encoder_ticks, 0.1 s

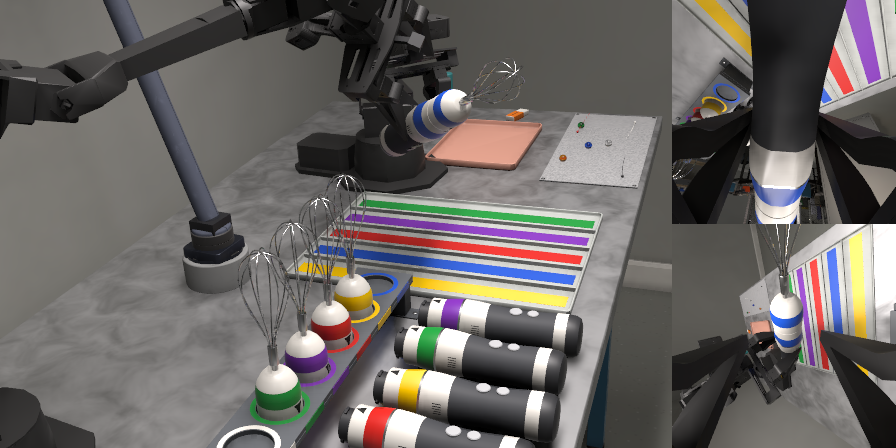R joints 59 17 62 16 55 -117, 317 57 319, 16 73 -67, -5 -67 -74, 66. L joints 60 -14 112 -11 58 28, 271 166 210, 35 -28 -89, 60 80 -2, 48. Camera 751 -864 588, -48 77 -41, 87 49 -8
2724,2244,2749,2233,2678,713,66,2736,1892,3317,1920,2705,2366,48

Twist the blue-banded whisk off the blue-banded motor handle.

2720,2255,2733,2245,2690,687,66,2738,1882,3321,1919,2699,2352,43
